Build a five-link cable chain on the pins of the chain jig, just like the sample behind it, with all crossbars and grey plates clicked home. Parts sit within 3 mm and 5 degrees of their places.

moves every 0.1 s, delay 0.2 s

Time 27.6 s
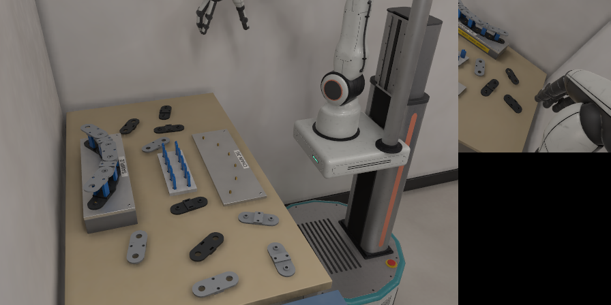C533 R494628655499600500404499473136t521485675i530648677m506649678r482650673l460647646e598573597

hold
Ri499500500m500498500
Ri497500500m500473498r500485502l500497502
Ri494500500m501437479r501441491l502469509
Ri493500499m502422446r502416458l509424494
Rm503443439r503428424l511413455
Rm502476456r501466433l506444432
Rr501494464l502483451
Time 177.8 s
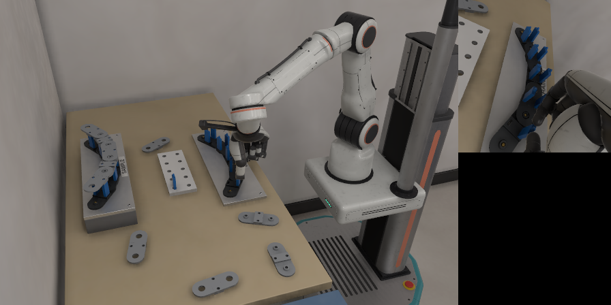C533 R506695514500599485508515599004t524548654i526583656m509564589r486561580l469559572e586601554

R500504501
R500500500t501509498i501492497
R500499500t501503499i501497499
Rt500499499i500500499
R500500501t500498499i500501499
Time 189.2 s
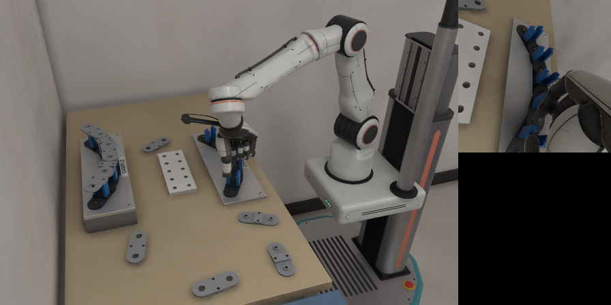C533 R498695516502598479518520596011t524543655i525588656m509564589r485561579l468559572e580603553

R507475490500500500500t499488502i498513502m500499508r500497509l502497508
R515484475504500501500m500500509r500499506l501499505
R523498461507499501500m500500508r500500503l501499503
R526511455508499500500m500499507r500500503l500500502
R526519454508499500500
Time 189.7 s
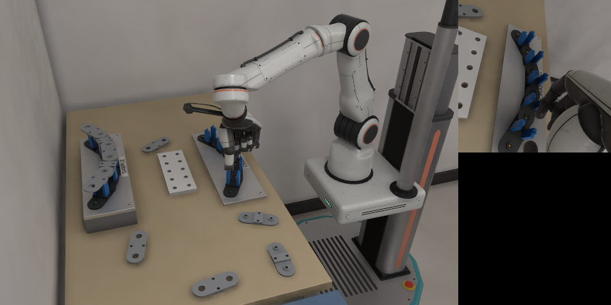C533 R502685510501598481518519597028t523533656i523601658m509562598r486557587l469556579e581603552

R525524456508499500500r500500503l501500502
R523524460507499501500r500500503l501500502
R519525468504499500500r500500503l501500502
R514524478502499500500r500500503l500500503
R508520488
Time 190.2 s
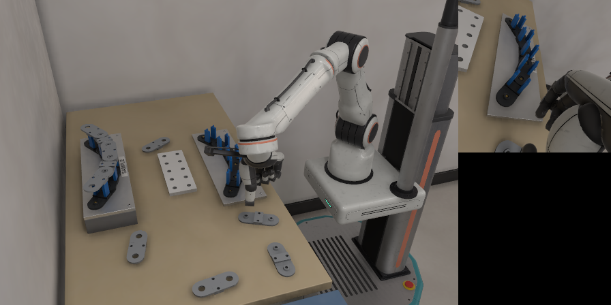C533 R514694489500600496516504599029t523531656i523602659m509561605r486557590l469556581e577610535

R504515495
R502508499
hold
hold
hold
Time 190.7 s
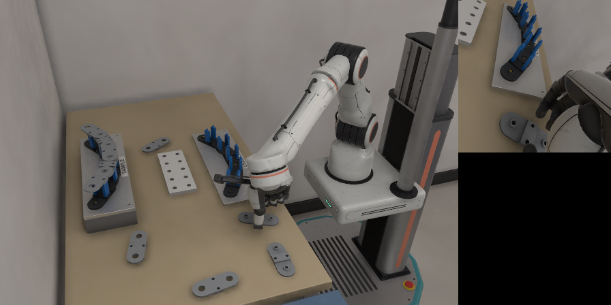C533 R519705480500600500516500599029t523531656i523602659m509561605r486557594l469556585e576614528

R501504501500501499500
R501509501
R500511501
R501509501
R501504501
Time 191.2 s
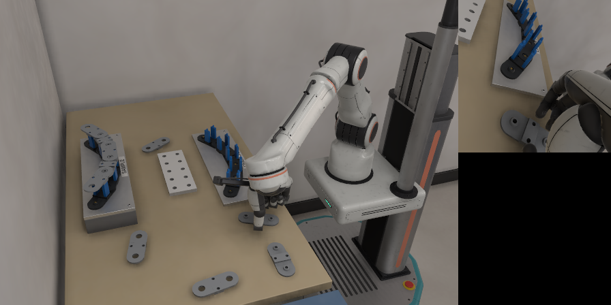C533 R519707480501600500517500599029t523531656i523602659m509561605r486557594l469556585e575614528

hold
Rt501503498i500498499
Rt501505498i501496499
hold
Ri500495500
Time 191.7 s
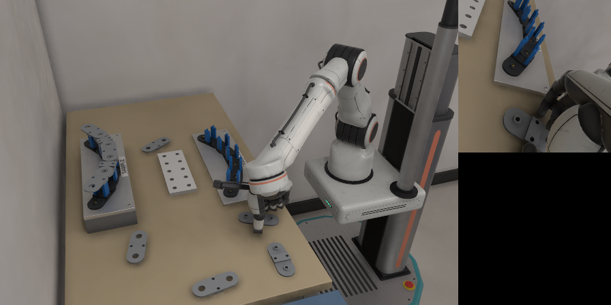C533 R519710480501600500517500599028t523532655i523601657m509561605r486557594l469556585e575615527

Ri500499500
Rt500502499i500498499r500500499l501500499
Rt500505499i500497499m500500497r500500496l501500497
Rt501507498i501495498m500500495l501501496
Ri501495499r500500496l501501496
R500495501m500500495r500500496l501501496
R500491501t500505499m500500496r500500496
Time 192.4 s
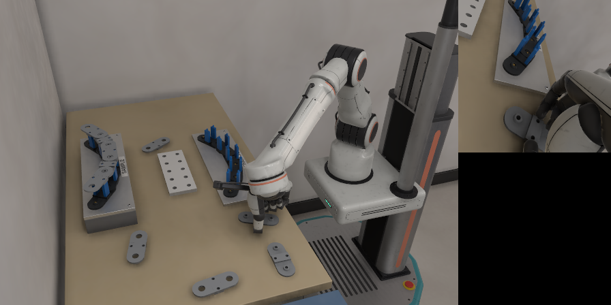C533 R519710480501600500517500599022t524536654i524597656m509561602r486557591l470556582e575615527

R500489501i501494498m500500496r500501496l500501497
R501489501t500505499m500500496r500501496l500501497
R501493501m500500496r500501496l500501497
Rm500500496r500501496l500501497
Rt500506498m500501496r500501496l500501497
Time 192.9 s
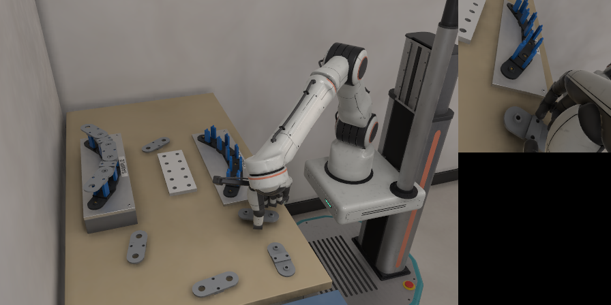C533 R519706480501600499516500599021t524537655i524597656m509562595r486558585l470558577e575614528

hold
R501498501m500502498r499502498
R500491502
R499484505
R497477512
